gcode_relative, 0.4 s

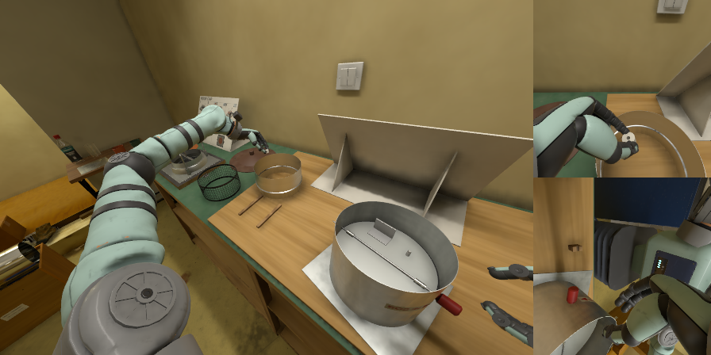R 393 -54 202, 15 77 -63, -93 -10 -34, 30, tips 13 18 105, 18 61 106, 3 61 106. L 579 495 165, 9 -68 -73, -94 -30 17, 5, tips 13 -26 104, 13 -51 106, 5 -37 56. Base. Head 43 27. Camera 170 64 465, 55 60 -58, 66 -74 -14

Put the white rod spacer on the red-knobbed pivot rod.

T1 G91 G1 X0.0 Y0.0 Z0.0 A0.0 B0.0 C0.0 S30.7
T2 G91 G1 X-39.4 Y-90.0 Z8.3 A-19.5 B10.5 C2.9 S0.0
T2 M100 (thumb) 0.8 -4.3 -0.9
T2 M100 (index) 1.1 4.1 -1.9
T2 M100 (middle) 0.2 -1.2 -3.0
